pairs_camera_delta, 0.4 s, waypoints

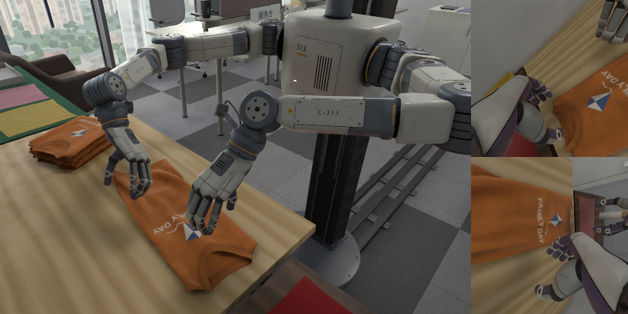R -262 69 760, -35 93 12, 93 36 -6, 62, tips 15 8 125, 21 85 125, 4 86 125, -13 86 122, -28 88 110. L -42 112 648, 0 83 55, 78 -34 52, 63, tips 15 -8 124, 21 -86 125, 4 -86 125, -13 -86 122, -28 -87 110. Base. Camera 1387, 0 -84 -55

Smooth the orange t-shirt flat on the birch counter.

R: position x=+30 y=+1 z=-2 rotation rx=+8.7 ry=+29.7 rz=-2.3 grip=+1 thumb thumb_x=+0 thumb_y=+0 thumb_z=+0 index index_x=+0 index_y=+0 index_z=+0 middle middle_x=+0 middle_y=+0 middle_z=+0 ring ring_x=+0 ring_y=+0 ring_z=+0 little little_x=+0 little_y=-1 little_z=+0 | L: position x=+0 y=+0 z=+0 grip=+1 thumb thumb_x=+0 thumb_y=+0 thumb_z=+0 index index_x=+0 index_y=+0 index_z=+0 middle middle_x=+0 middle_y=+0 middle_z=+0 ring ring_x=+0 ring_y=+0 ring_z=+0 little little_x=-1 little_y=-3 little_z=-1 | base forward=+0 left=+0 turn_left=+0.0
